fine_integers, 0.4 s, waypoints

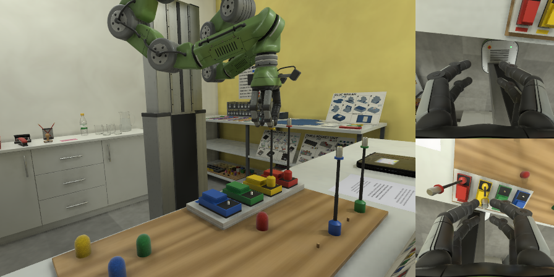R 375 -71 987, 0 1 -100, 18 -98 0, 17, tips 18 -16 146, 18 17 146, -18 16 146, -18 -17 147. L 220 180 993, 0 0 -100, -4 -100 0, 49, tips 18 33 147, 18 -32 147, -18 -32 147, -18 32 147. Base. Camera 727 -676 1057, -68 71 -17, 72 69 -3
37456,-7097,98675,-31243,-2789,-70,1723,1845,-1646,14634,1842,1677,14643,-1842,1650,14628,-1842,-1681,14655,22043,17986,99345,-31383,582,-34,4930,1843,3282,14655,1842,-3248,14658,-1842,-3248,14658,-1842,3248,14660,0,0,0

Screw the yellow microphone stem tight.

37983,-8136,98689,-28668,-12702,-43,1762,1846,-1685,14599,1842,1730,14610,-1842,1620,14653,-1842,-1625,14656,22056,17988,99342,-31384,582,-18,4959,1843,3323,14705,1842,-3239,14691,-1842,-3239,14692,-1842,3241,14694,12,9,0
